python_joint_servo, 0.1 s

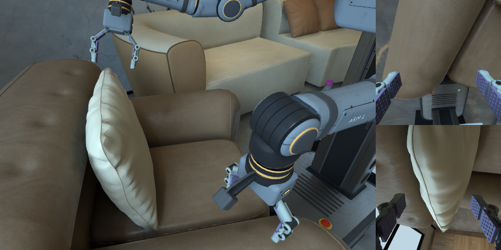R joints 59 28 46 39 -90 97, 700 -402 861, 40 30 -87, -87 44 -24, 95. L joints 49 -8 46 1 -98 9, 625 114 707, -6 -11 -99, 4 -99 11, 106. Torso joints 584. Camera 871 284 1109, -43 -70 -58, -84 54 -2
right.servo_j([1.025, 0.485, 0.802, 0.686, -1.564, 1.700])
right.gripper.move(0.095)
left.servo_j([0.859, -0.141, 0.797, 0.024, -1.704, 0.152])
left.gripper.move(0.106)
torso.move(0.584)

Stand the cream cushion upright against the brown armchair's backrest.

right.servo_j([1.003, 0.521, 0.935, 0.755, -1.754, 1.741])
